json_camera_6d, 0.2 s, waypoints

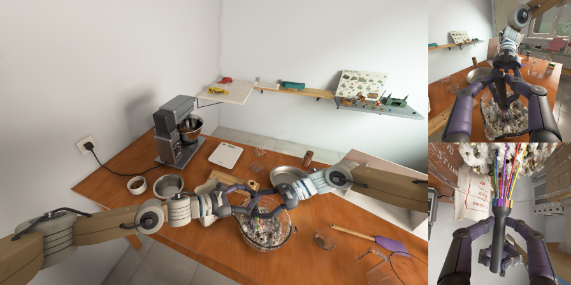R 145 233 559, -86 46 21, 13 61 -78, 14, tips 0 -15 145, 0 16 145. L 124 172 512, 94 -6 33, 30 57 -76, 14, tips 0 15 145, 0 -16 146. Base. Head 1 38. Camera 725, 0 -79 -62
{"right": {"position": [0.145, 0.233, 0.559], "rotation": [0.486, 0.647, 0.587, 0.134, 0.608, -0.782], "gripper": 0.014, "thumb": [0.000, -0.015, 0.145], "index": [0.000, 0.016, 0.145]}, "left": {"position": [0.124, 0.172, 0.512], "rotation": [0.148, -0.817, -0.558, 0.305, 0.574, -0.760], "gripper": 0.014, "thumb": [0.000, 0.015, 0.145], "index": [0.000, -0.016, 0.146]}, "base": [0.000, 0.000, 0.000], "head": [0.025, 0.661]}

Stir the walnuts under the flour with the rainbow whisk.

{"right": {"position": [0.165, 0.200, 0.584], "rotation": [0.483, 0.645, 0.592, 0.133, 0.615, -0.777], "gripper": 0.000, "thumb": [0.000, 0.014, 0.129], "index": [0.000, -0.026, 0.119]}, "left": {"position": [0.144, 0.146, 0.530], "rotation": [0.149, -0.815, -0.559, 0.299, 0.576, -0.761], "gripper": 0.000, "thumb": [0.000, -0.014, 0.129], "index": [0.000, 0.027, 0.118]}, "base": [0.000, 0.000, 0.001], "head": [0.025, 0.661]}
